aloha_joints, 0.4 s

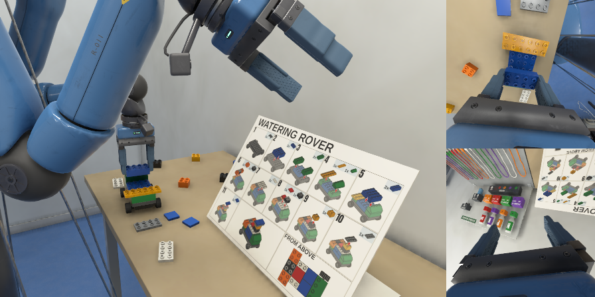R joints 4 12 141 0 -98 -32, 551 -249 410, 81 -6 -58, -25 86 -44, 94. L joints -6 -34 135 0 -101 118, 227 202 103, 0 0 -100, -92 -38 0, 62. Torso joints 741. Base. Camera 432 -645 449, 4 95 -32, 100 -3 3
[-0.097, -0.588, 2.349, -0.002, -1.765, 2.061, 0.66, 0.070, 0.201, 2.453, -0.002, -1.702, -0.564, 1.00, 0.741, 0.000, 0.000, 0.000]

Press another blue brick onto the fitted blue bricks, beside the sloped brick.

[-0.072, -0.593, 2.290, 0.002, -1.696, 2.030, 0.56, 0.069, 0.201, 2.452, -0.002, -1.702, -0.564, 1.00, 0.741, 0.000, 0.000, 0.000]
